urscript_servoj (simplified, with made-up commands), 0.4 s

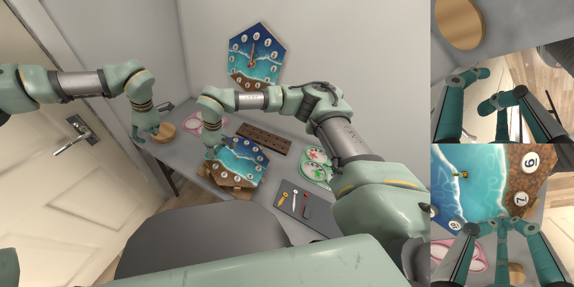R joints 88 22 -92 106 -127 106 130, 456 -56 86, 0 0 -100, -17 99 0, 1, tips 0 -8 147, 8 5 147, -7 4 147. L joints 105 31 -105 102 -121 105 -84, 518 177 152, 10 16 -98, -49 -85 -19, 46, tips 0 -29 102, 28 -16 147, -28 -16 147. Torso joints 377. Base. Camera 103 -11 558, 64 -10 -76, -15 -99 0
right: servoj([1.5332, 0.3917, -1.6065, 1.8459, -2.2137, 1.8575, 2.2642])
right: rq_move(253)
right: set_thumb([0.000, -0.008, 0.147])
right: set_index([0.008, 0.005, 0.147])
right: set_middle([-0.007, 0.004, 0.147])
left: servoj([1.8302, 0.5445, -1.8386, 1.7748, -2.1177, 1.8350, -1.4737])
left: rq_move(173)
left: set_thumb([0.000, -0.029, 0.102])
left: set_index([0.028, -0.016, 0.147])
left: set_middle([-0.028, -0.016, 0.147])
set_torso([0.377])
set_base([0.000, 0.000, 0.0000])

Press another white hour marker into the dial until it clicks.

right: servoj([1.4983, 0.3851, -1.6200, 1.8318, -2.2348, 1.8338, 2.2708])
right: rq_move(254)
right: set_thumb([0.000, -0.008, 0.146])
right: set_index([0.007, 0.004, 0.147])
right: set_middle([-0.005, 0.002, 0.146])
left: servoj([1.8266, 0.5408, -1.8402, 1.7616, -2.1158, 1.8325, -1.4821])
left: set_thumb([0.000, -0.028, 0.102])
left: set_index([0.027, -0.016, 0.147])
left: set_middle([-0.028, -0.017, 0.147])
set_base([0.000, 0.000, -0.0005])
